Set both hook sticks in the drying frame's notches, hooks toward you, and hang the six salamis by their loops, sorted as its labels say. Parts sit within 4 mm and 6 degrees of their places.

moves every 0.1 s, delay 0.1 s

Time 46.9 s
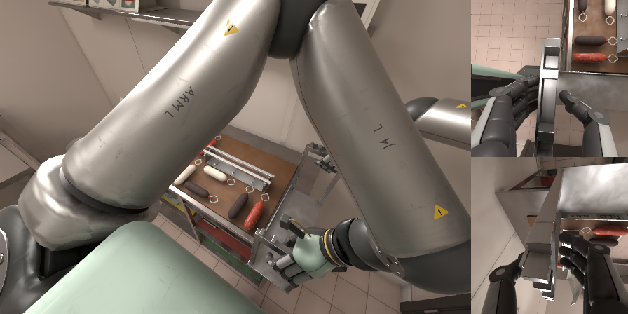C546 R583622365474589537446518418029t500476645i523523647m500522647r477523646e611532265 L529620285460590516555510583029t500524645i523478647m500478646r477478647e513506309

Rt500505500i500495500m500495500r500496500 Lt500495500i500505500m500505500r500505500
Rt500505500i500495500m500495500r500496500 Lt500495500i500505500m500505500r500505500
Rt500505500i500495500m500495500r500496500 Lt500495500i500505500m500505500r500505500
Rt500505500i500495500m500495500r500496500 Lt500495500i500505500m500505500r500505500
Rt500505500i500495500m500495500r500496500 Lt500495500i500505500m500505500r500505500
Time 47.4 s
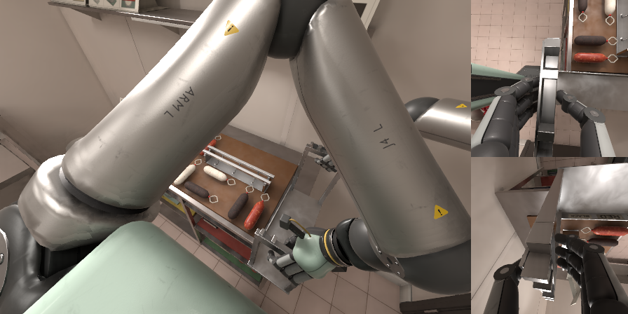C546 R583622365474589537446518418015t500482645i523516647m500515647r477518646e611532265 L529620285460590516555510583016t500518645i523485647m500485647r477485647e513506309

Rt500505500i500495500m500494500r500496500 Lt500495500i500505500m500505500r500505500
Rt500505500i500495500m500494500r500496500 Lt500495500i500505500m500505500r500505500
Rt500505500i500495500m500494500r500496500 Lt500495500i500505500m500505500r500505500
Rt500505500i500495500m500495500r500496501 Lt500495500i500501500m500505500r500505500
Rt500505500i500495500r500496501 Lt500495500m500505500r500504500
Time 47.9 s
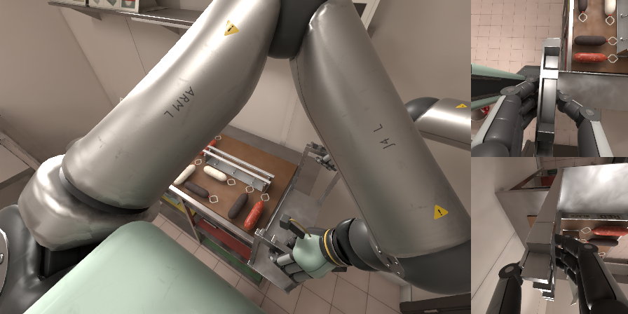C546 R583622365474589537446518418001t500489645i523509647m500508647r477512646e611532265 L529620285460590516555510583002t500511645i523490647m500491647r477492647e513506309

R498497499t500505500r500495500 L499497500t500498499i500503499m500501499r500501499
R498493499t500500499r500494499 L499493500t500492495i500507497m500504497r500504497e497493496
R498486499t500504498i500498499m500496498r500498499 L498486499t500490494i500509497m500505497r500504497e493489495
R498478498i500499499 L498478499i500510496e490487497
R497468499t500513493i500495497m500492496r500493496 L498469499t500482490i500517492m500509496r500506497
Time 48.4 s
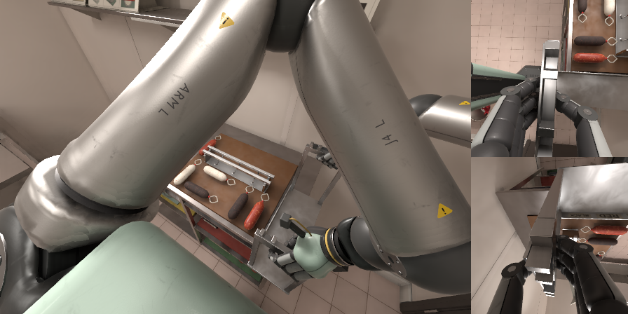C547 R583620364474590536446518418000t500489646i523504647m500506647r477509648e610530264 L529618284460590516555510583000t500509644i523487649m500494646r477497645e511504307

R496459498t500523488i500491496m500488495r500484493 L499459498t500477487i500520491m500512494r500507497
R495450498t500528484i500490495m500482492r500479491e495477493 L500448495501501500500r500507497
R497442495e493476494 L500448495i500521491
R497449494501500501500m500483492e493481496 L500455495r500503499
R498457497e492484499 L500462498
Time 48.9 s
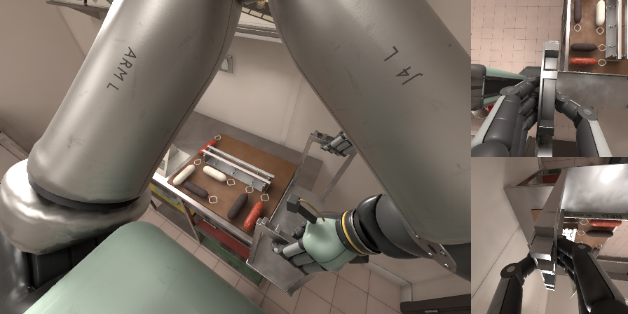C547 R582603363475590536446518418001t500489646i523499644m500508648r477516649e609520260 L528599284460590516555510583000t500507644i523485649m500493646r477503642e501492304

R499472498e493490502 L501471499
R498479499e494494503 L501479499
R498486498e496498503 L500487498
Re497500503 L500491498
R498491496
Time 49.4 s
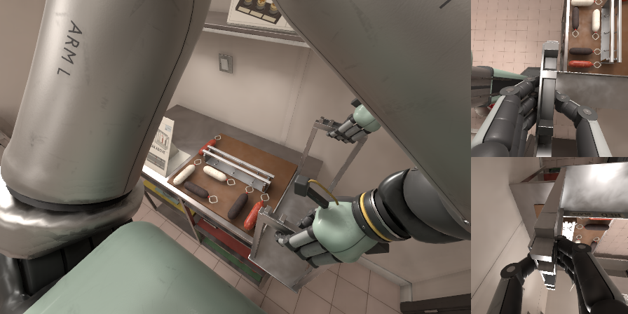C547 R582592364474589537446518418001t500489646i523499643m500508648r477516650e607515259 L528589284460590516555510583000t500507644i523485650m500493646r477502642e496487300

hold
hold
B500506500
B499517500
B499530499
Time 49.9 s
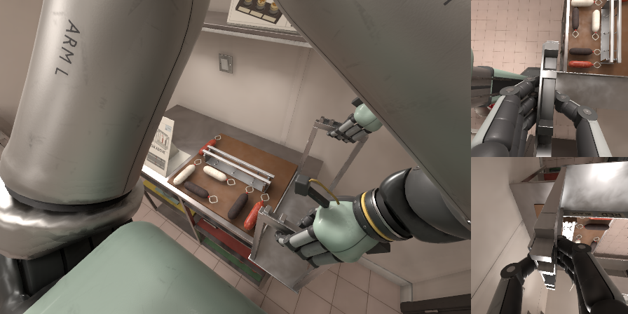C547 R582591364474589537446519418001t500489646i523498643m500508648r477517650e606515259 L528589284460590516555510583000t500507644i523485650m500493646r477502642e495487301

B498541499
B498550500
R492491500 B497558501
B497562500
B497563499
